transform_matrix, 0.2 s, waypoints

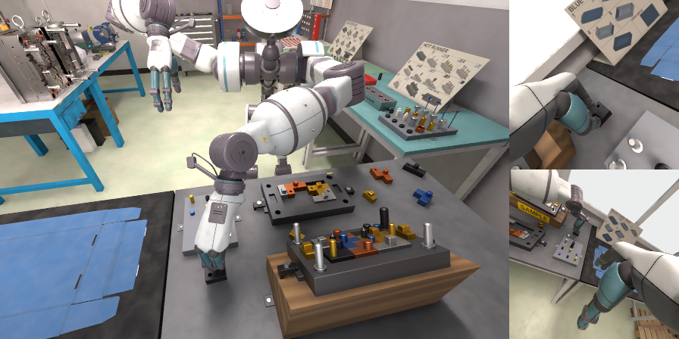R 552 -339 283, 0 0 -100, 100 0 0, 119, tips 21 -14 152, 30 130 154, 6 130 155. L 996 -156 76, 2 -1 -100, -99 17 -2, 0, tips 21 -44 152, 24 -72 154, 8 -50 85. Base. Camera 1270 -65 573, -77 -1 -64, 0 100 -1
right matrix: 0.000 1.000 -0.001 0.552 1.000 0.000 0.002 -0.339 0.002 -0.001 -1.000 0.283; gripper: 0.119; thumb: 0.021 -0.014 0.152; index: 0.030 0.130 0.154; middle: 0.006 0.130 0.155
left matrix: -0.166 -0.986 0.024 0.996 -0.986 0.166 -0.007 -0.156 0.002 -0.025 -1.000 0.076; gripper: 0.000; thumb: 0.021 -0.044 0.152; index: 0.024 -0.072 0.154; middle: 0.008 -0.050 0.085
base: 0.000 0.000 0.000

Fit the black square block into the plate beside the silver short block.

right matrix: 0.000 1.000 0.000 0.551 1.000 0.000 0.000 -0.338 0.000 0.000 -1.000 0.284
left matrix: -0.172 -0.985 0.013 0.970 -0.985 0.172 -0.018 -0.132 0.016 -0.016 -1.000 0.087; thumb: 0.024 -0.062 0.146; index: 0.028 -0.052 0.147; middle: 0.008 -0.050 0.084
